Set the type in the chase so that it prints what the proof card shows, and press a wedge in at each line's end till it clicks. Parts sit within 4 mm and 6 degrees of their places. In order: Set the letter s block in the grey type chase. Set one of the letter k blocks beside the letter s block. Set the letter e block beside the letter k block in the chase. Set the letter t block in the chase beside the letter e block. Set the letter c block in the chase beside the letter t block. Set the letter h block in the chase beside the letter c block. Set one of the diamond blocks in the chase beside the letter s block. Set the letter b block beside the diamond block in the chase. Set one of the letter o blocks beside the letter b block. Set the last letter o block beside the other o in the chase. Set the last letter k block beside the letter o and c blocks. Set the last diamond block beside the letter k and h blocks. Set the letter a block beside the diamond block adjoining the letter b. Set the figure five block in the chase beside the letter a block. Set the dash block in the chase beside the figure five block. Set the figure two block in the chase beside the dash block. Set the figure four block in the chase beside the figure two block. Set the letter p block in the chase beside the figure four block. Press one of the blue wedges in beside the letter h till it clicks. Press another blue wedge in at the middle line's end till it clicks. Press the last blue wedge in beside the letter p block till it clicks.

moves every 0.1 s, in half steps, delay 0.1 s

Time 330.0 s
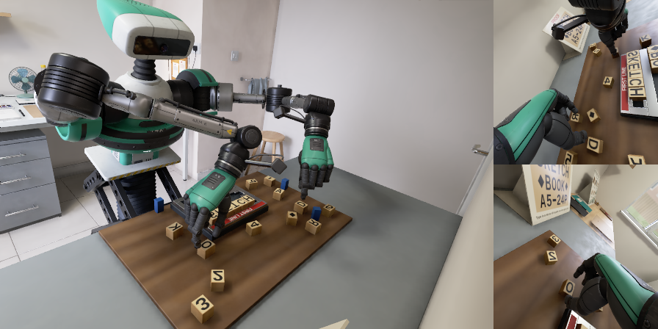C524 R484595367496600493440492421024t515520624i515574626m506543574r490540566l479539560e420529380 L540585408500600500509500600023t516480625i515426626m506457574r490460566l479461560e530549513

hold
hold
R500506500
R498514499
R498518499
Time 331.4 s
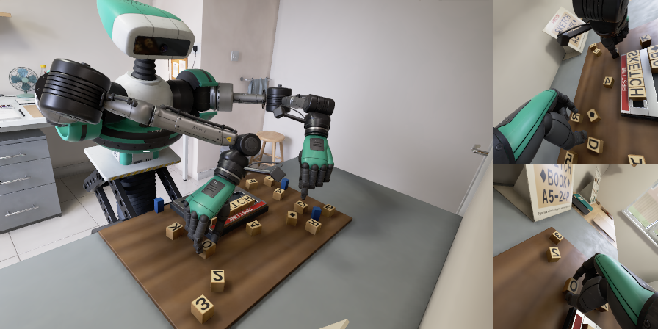C524 R484599367496600493440492420014t515526624i515567626m506543573r490540565l479539559e421531379 L540585408500600500509500600023t516480625i515426626m506457574r490460566l479461560e530549513

R500454515501488498500i502483495m500500497r500500497l501501497
R500446530499472497500t501517496i502483495m500500497r500500497l501500497
R503450554497450497500i503483495m500500497r500500497l500500498e467454501
R504462571497430497500m500500497r500500497l500500498e462454501
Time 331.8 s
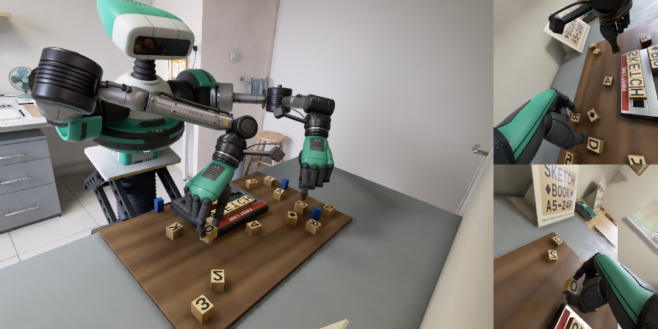C524 R484589373500600492456493411014t515526624i515566625m506543569r490540561l479539555e416524379 L540585408500600500509500600023t516480625i515426626m506457574r490460566l479461560e530549513

R506478587494414498500e461462499
R507486595493406497500t501517495m500500497r500501497l500501498e463472495
R507494601488404497500e467478495
R505500600488404497500m500500497l500501498e473484497
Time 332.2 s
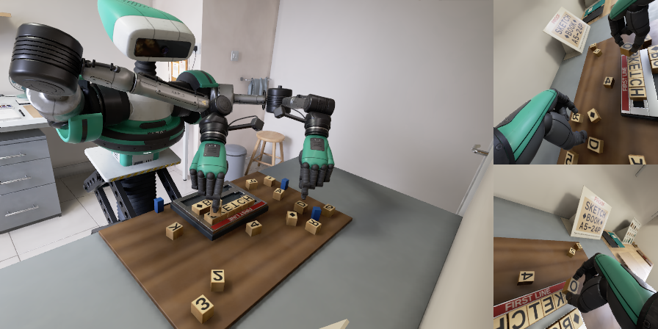C524 R486586392508599488517487402013t515527624i515566625m506544566r490540558l479540553e409518379 L540585408500600500509500600023t516480625i515426626m506457574r490460566l479461560e530550513

R505506589487414499500t502517495m500501498r499501499e476490494
R505508574489426500500e481494494
R505510554491446501500
R504508537494464499500m500501499r500501499l500501499
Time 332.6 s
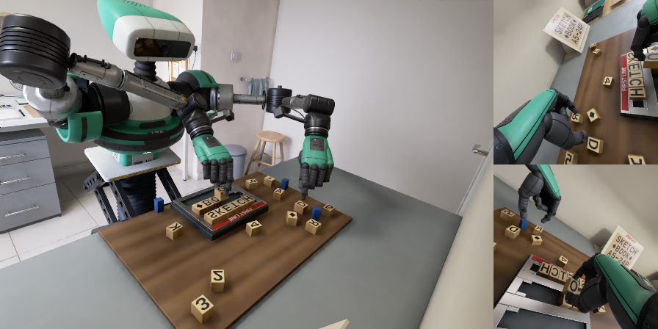C524 R488587407515598485564479426014t515527624i515566625m506544564r490541557l478541552e406516378 L540585408500600500509500600023t516480625i515426626m506457574r490460566l479461560e530550513

R502506520496480498500
R500504511498490499500
R501502503500496500500r500502499
hold
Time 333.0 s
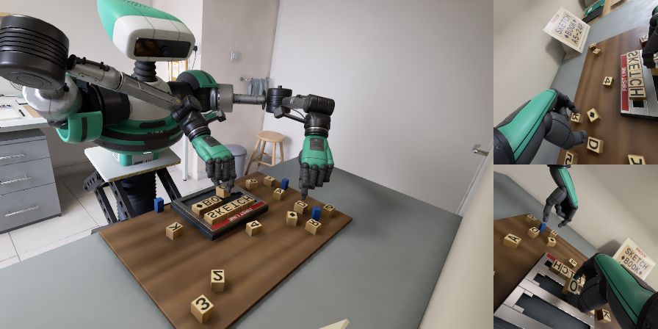C524 R488588410516597484571477433014t515527624i515566625m506545563r490542556l478542551e406517378 L540585408500600500509500600023t516480625i515426626m506457574r490460566l479461560e530550513

hold
hold
R500510500499502502500
R501518498498502504500
R501524498
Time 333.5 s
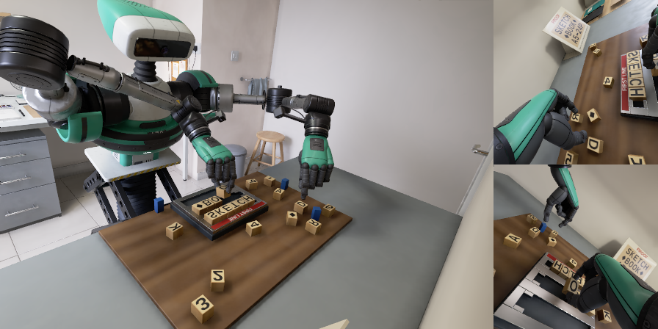C524 R488590410515598484570478433014t515527624i515566625m506545563r490543556l478542551e407517378 L540585408500600500509500600023t516480625i515426626m506457574r490460566l479461560e530550513

R499520497499500502500
R495514502
R491508505
R494506504503500503500
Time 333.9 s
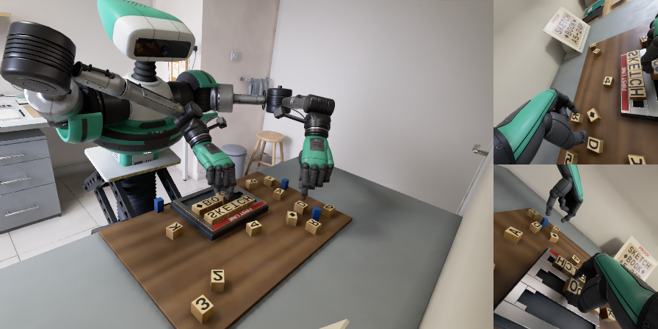C524 R488593410514598484571479433014t515527624i515566625m506545563r490543556l478542551e409519378 L540585408500600500509500600023t516480625i515426626m506457574r490460566l479461560e530550513

R500508496509500510500e494500498
R504508491513500514500
R504508491515500515500t501513497i501487497
Rt500505499i500496499
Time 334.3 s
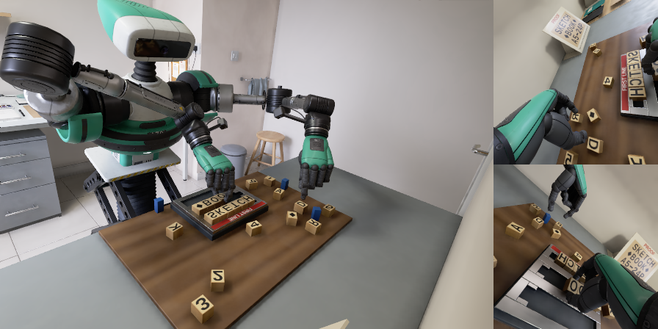C524 R488595409507599490572488431014t515527624i515566625m506545563r490543556l478542551e407520377 L540585408500600500509500600023t516480625i515426626m506457574r490460566l479461560e530550513

Rt500499500i500501500
Rt500499500i501501500
R498502499t500498500i501502500
Rt500498500i500502500
Rt500497500i500502500
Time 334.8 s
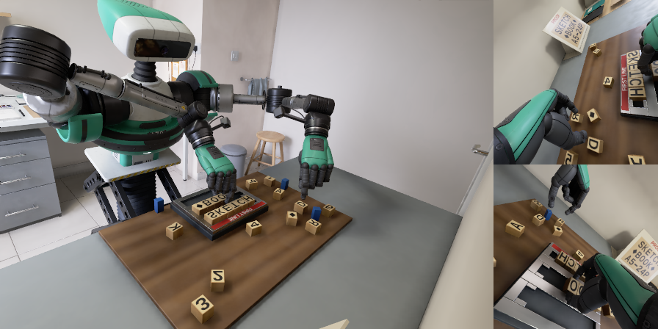C524 R488595409505600493572492431018t516525624i515570626m506545563r490543556l478542551e407520377 L540585408500600500509500600023t516480625i515426626m506457574r490460566l479461560e530550513

hold
R500496500t499496500
R499486502 L498500499
R495476496500494500500i500501500m500500501r500499501l500500501 L495498496502500501500
R490470489499480502500m500499505r500498504l500499504 L494498493503500499500
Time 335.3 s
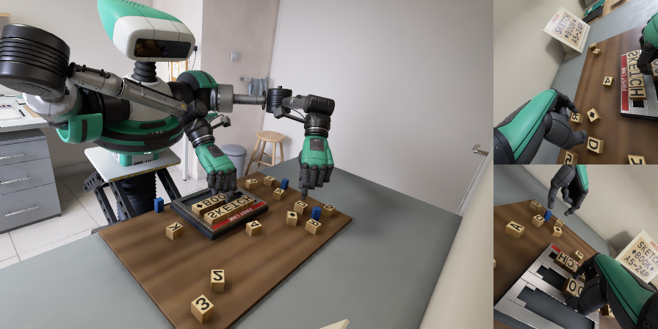C524 R487593409505600493573492432022t515521624i516571626m506545563r490543556l478542551e405519376 L540585408500600500509500600023t516480625i515426626m506457574r490460566l479461560e530550513

R481474474501462503500m500500506r500499503l501497504 L492498492503500499500
R472482464503444503500m500500506r500498506l500499504e397518460 L492500492504500500500
R465490455503430503500t500501501m500500505r500499504l500500502 L491500492
R463496454503424503500i499500500m500499505r500500504l500500502 L491498492503500499500
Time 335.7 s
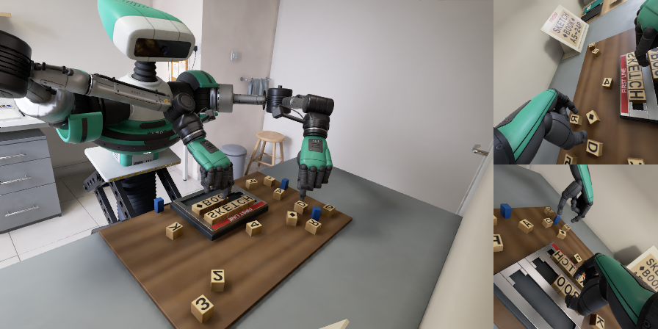C524 R482589403504600495592494462022t515521624i516571626m506545570r490540562l478540556e387523369 L538585407500600503509497600023t516480625i515426626m506457574r490460566l479461560e530549511

R462500451504422502500t500501500m500500502r500500502 L492500492503500499500
R464500452504424502500m500500502r500500502l501500502 L494498493503500499500
R466498453504426500500m500500501r500500502 L494498493503500499500
R467498455503426499500r500500502l500500502 L494504493503500499500
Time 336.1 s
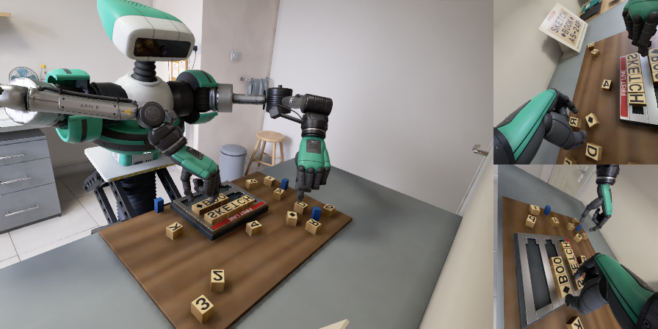C524 R475589393504600499599496514021t515522624i515572626m506544573r490541565l479540558e369534366 L537585405501600505509495600023t516480625i515426626m506457574r490460566l479461560e529548508

R467500455503424497500e472564490 L494512493504500502500e499500493
R465504455503422497500e490562489 L494522493504500502500e499500493
R464514456505426498500 L494532493e500504496
R468522462503434497500 L494538493503500499500
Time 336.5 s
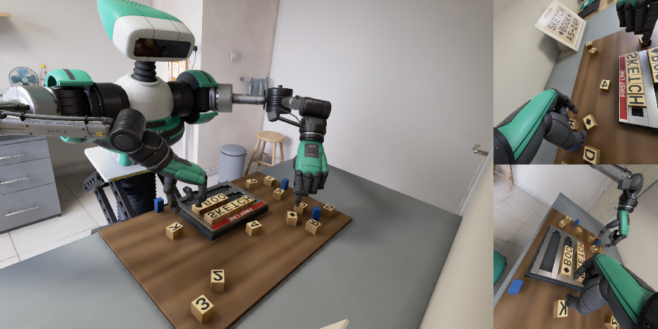C524 R468590384506600504579493561021t515522624i515572626m506544574r490541566l478540559e365545364 L536589404500600507509493599023t516480625i515426626m506457574r490460566l479461560e529549507

R477528473503448499500 L495540496
R484528482500464500500 L496532498
R491518490500480500500 L498522499
R495508496500490500500 L498510499
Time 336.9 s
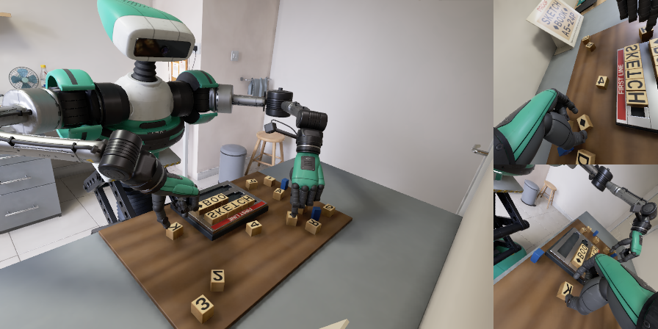C524 R464595380506600506560492580021t515522624i515572626m506544574r490541566l478540559e368549363 L535596403500600508509492599023t516480625i515426626m506457574r490460566l479461560e529551506

R498502499
hold
R500500500
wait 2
R500504500
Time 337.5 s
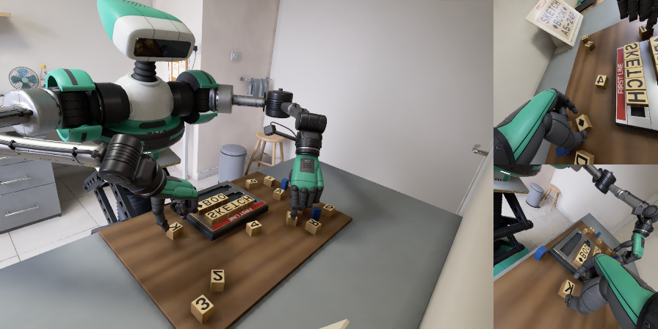C524 R464595380506600506558492581021t515522624i515572626m506544574r490541566l478540559e368549363 L535596403501600508509492599023t516480625i515426626m506457574r490460566l479461560e529551506

R497512501499504502500
R497518501
R497518501i500498500
R500516500t500505500i500494500
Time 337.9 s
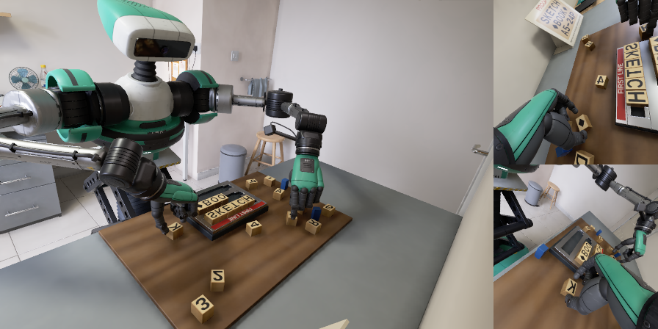C524 R464598380505600506560492580021t515522624i515571626m506544574r490541566l478540559e368550363 L535596403501600508509492599023t516480625i515426626m506457574r490460566l479461560e529551506

R500510500
R500506500i500494500
Rt500501500i500497499
Rt501507498i502491497m500500499r500500499l501500499
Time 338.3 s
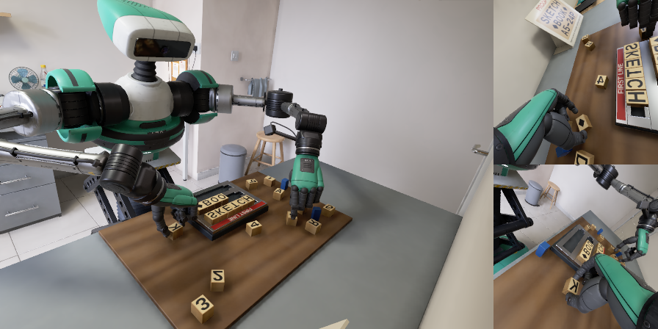C524 R464600380505600506560492580016t515525625i515567626m507544574r490541566l478540559e368550363 L535596403501600508509492599023t516480625i515426626m506457574r490460566l479461560e529551506

Rt501514496i502485495m500500497r500500497l501500498
R504488506498508499500t502518495i503483495
R511470516498522499500m500500497r500500497l501500498
R521448531496540498500m500500497r500500497l501500498
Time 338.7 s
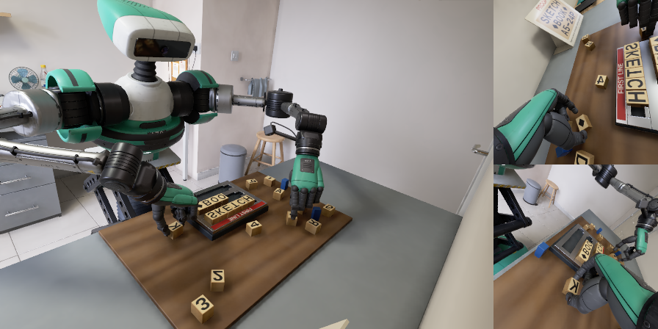C524 R465598381505600505565493576014t515526624i516565625m507544571r490541563l479540557e367550363 L535596403500600508509492599023t516480625i515426626m506457574r490460566l479461560e529551506

R533430545496558498500m500500497l500500498e484460506
R539430552495570496500m500500497r500500497l500500498
R542446555496574494500
R542464555498574495500m500500497r500500497l500501498
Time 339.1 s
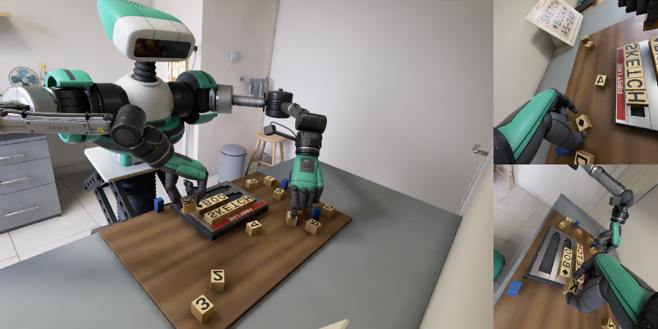C524 R472585390508600499591493540014t515526624i516565625m507544567r490540560l479540554e365541364 L535596403500600508509492599023t516480625i515426626m506457574r490460566l479461560e529551506

R540478554499572493500
R540488554499572493500m500500497r500501498l500501498
R543494558498576490500e587474500
R547498562498582488500e622486505
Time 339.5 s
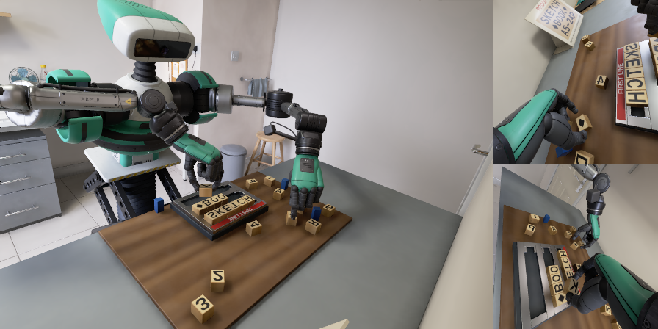C524 R481582401511599493599489491014t515526624i516565625m507544564r491541557l479541552e377533365 L535596403501600508509492599023t516480625i515426626m506457574r490460566l479461560e529551506

R547504562500582485500m500501499r499501499l500501499e642484520
R544516556500576485500e643474537
R537522546500564485500
R524530534500546489500r500501499 L499500502
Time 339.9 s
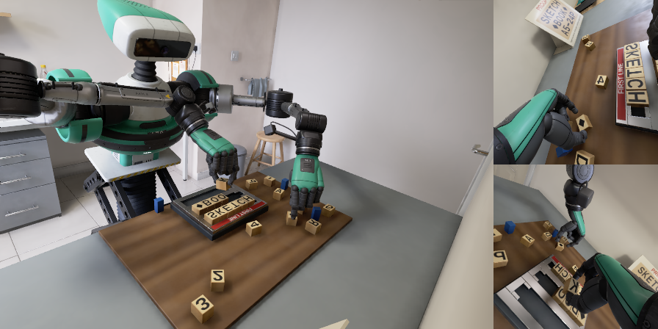C524 R490584411516598487580480444015t515526624i516565625m507545563r490542557l478542551e404529371 L535596403500600508509492599023t516480625i515426626m506457574r490460566l479461560e529551506

R515526522501530494500
R507516509499516497500
R503506503
R501502503500502500500
